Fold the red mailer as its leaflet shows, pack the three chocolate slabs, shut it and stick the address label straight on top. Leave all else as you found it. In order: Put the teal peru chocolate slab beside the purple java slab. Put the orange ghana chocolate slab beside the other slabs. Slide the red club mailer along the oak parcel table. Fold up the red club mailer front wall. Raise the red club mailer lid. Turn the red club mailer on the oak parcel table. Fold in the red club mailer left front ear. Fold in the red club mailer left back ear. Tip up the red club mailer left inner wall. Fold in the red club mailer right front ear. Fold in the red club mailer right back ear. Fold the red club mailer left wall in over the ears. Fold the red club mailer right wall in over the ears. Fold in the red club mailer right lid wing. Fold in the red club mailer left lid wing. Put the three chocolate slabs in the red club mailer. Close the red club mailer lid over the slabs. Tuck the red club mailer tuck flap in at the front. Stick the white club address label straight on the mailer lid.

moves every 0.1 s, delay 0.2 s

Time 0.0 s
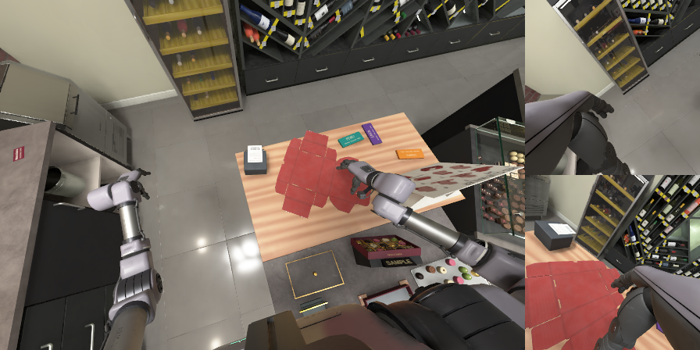C569 R586674312500600500473500596096t515488623i526605624m505606625r484606622l460602603e639603225 L367691311500600500527500404096t515512623i526395624m505394625r484394622l460398603e416641219 E484569

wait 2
Rr501490501l500498501
Rr504458494l505476507
Rr505436467l511447495
Rr504447447l512439467
Rr501476456l508460453
Rr500496477l502488464
Rr500499493l499501484
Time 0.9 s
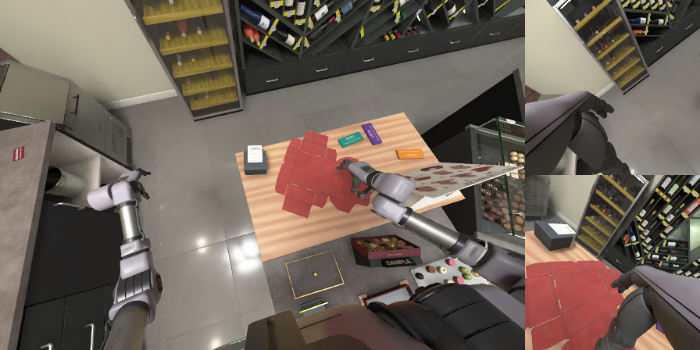C569 R586674312500600500473500596096t515488623i526605624m505606625r489543593l471550599e639603225 L367691311500600500527500404096t515512623i526395624m505394625r484394622l460398603e416641219 E484569

Rr500500495l500501494
E510498
E532494
Rl500500499 E555490
E563489
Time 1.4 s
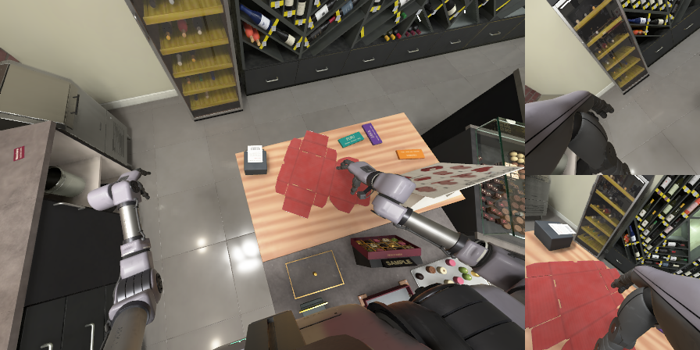C569 R587674311500600500473500596096t515488623i526605624m505606625r489540567l473538560e639603224 L367691312500600500527500404096t515512623i526395624m505394625r484394622l460398603e415641219 E485569

E549492
hold
hold
hold
hold
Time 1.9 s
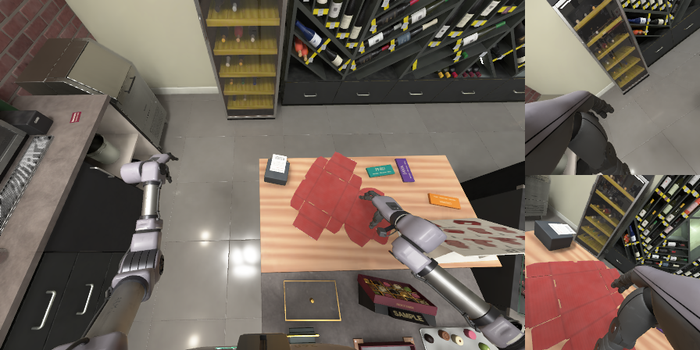C566 R603675286500600500499500600096t515488623i526605624m505606625r489540566l473538560e632603188 L391692341500600500501500400096t515512623i526395624m505394625r484394622l460398603e414642240 E499566

hold
hold
R492509504500495500500t500501500i500499500m500499500 L506500488501504499500
R483518507500491500500t500504501i500496501m500496500 L512500476502509499500
R474524508500488500500t500507501i499493501m500492500 L512501468502511499500
R474526511500485499500t500509501i499493501m500495500 L516500465503513498500
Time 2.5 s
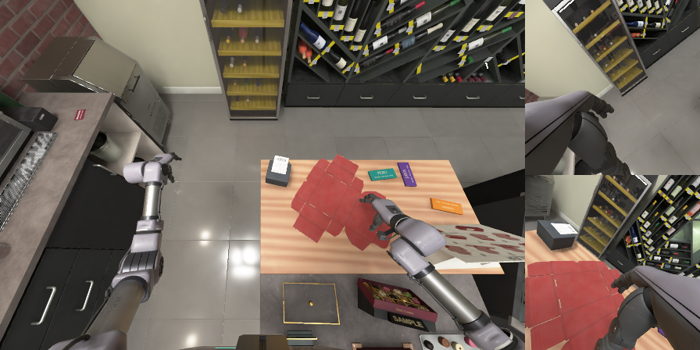C566 R602677286500600500495500600096t515489623i526604625m505606625r489540566l473538560e627609184 L394692340501600501496501400096t515512623i526395624m505394625r484394622l460398603e413642239 E500566

R471529514500483500500i499495500m500495500 L519500461503515498500
R467532514500483500500t500502500i500501500m500499500 L520500456503516498500
R468532513500483500500t500510501i500496500m500494500r500500498l500500499 L520500457504516497500
R468531514500482500500t500501500i500499500m500499500r500500499l500499500 L521500457504516497500
R467532514500482500500t500503500i500499500m500498500l500500501 L521500456503516497500
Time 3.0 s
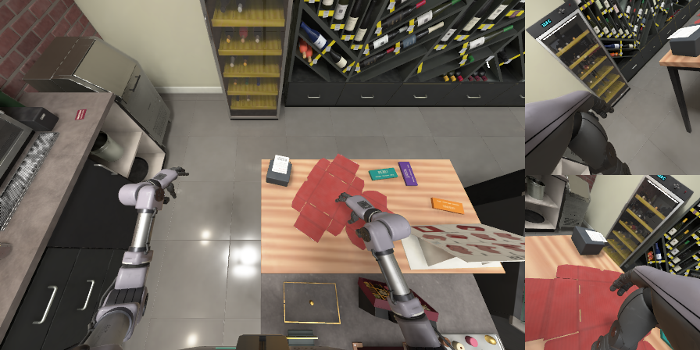C566 R586693292500600500468500595085t515498624i525598626m505598625r489540566l473538560e598641188 L404691320503600507471507405096t515512623i526395624m505394625r484394622l460398603e406646216 E500566

R468532514501482499500t500496500i500501500r500500501l500500501 L520500457503517497500
R471530513501484499500t500497500 L520500457503517497500
R481518508500490500500 L521500456503516497500
R494506502 L521500457503516497500
L521501457503516497500
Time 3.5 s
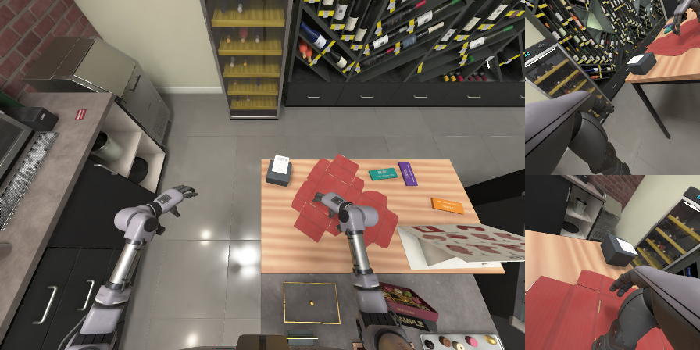C566 R569710299500600500440500580082t515499625i525596626m505596625r489540566l473537560e577652201 L415691297510599511444515419096t515512623i526395624m505394625r484394622l460398603e395640194 E500566

R501500499 L520500457504516497500
L520500456504517497500
L519500460503515497500
L512500475501509498500
L505500491500504499500
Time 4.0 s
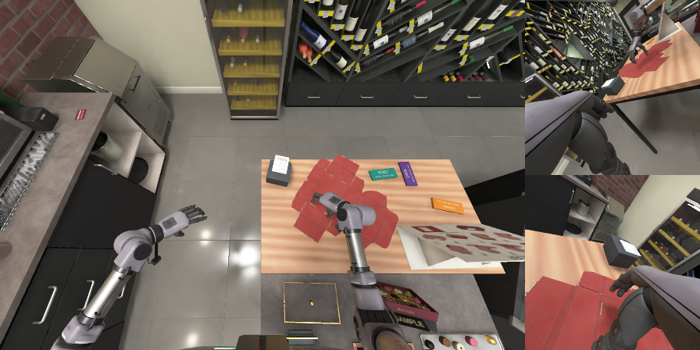C566 R569710299500600500439500579082t515498625i525596626m505596625r489540566l473537560e575653202 L426691274518597514424523440096t515512623i526395624m505394625r484394622l460398603e385627179 E500566

hold
hold
hold
B504499497
B512497492
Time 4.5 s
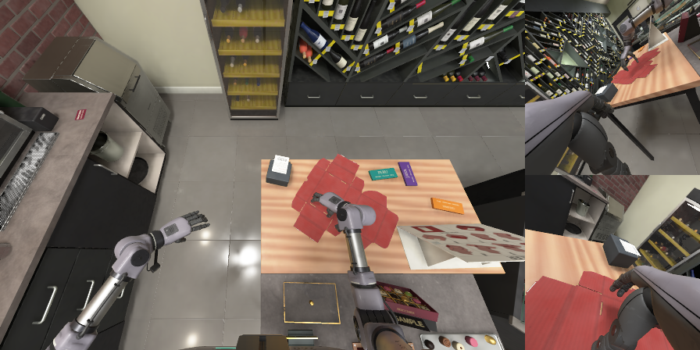C566 R569710299500600500439500579082t515498625i525596626m505596625r489540566l473537560e575653202 L428691270520597514420524444096t515512623i526395624m505394625r484394622l460398603e382624177 E500566

L500500501 B521494487
B529491482
B537489476
B544487471
B551485468
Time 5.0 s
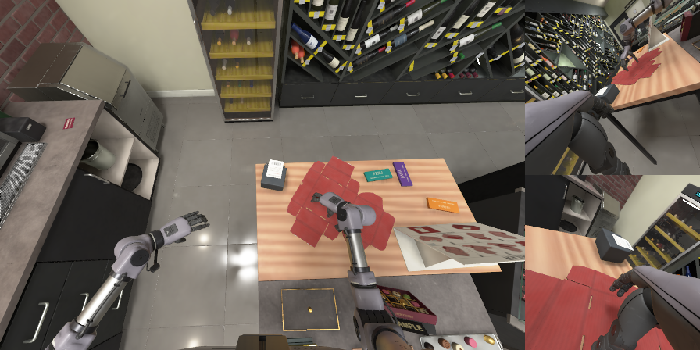C566 R569710299500600500439500579082t515498625i525596626m505596625r489540566l473537560e574652201 L428691269520597514420524444096t515512623i526395624m505394625r484394622l460398603e382624174 E500566

B555483465
B560481461
B563480459
B565480458
B566479457
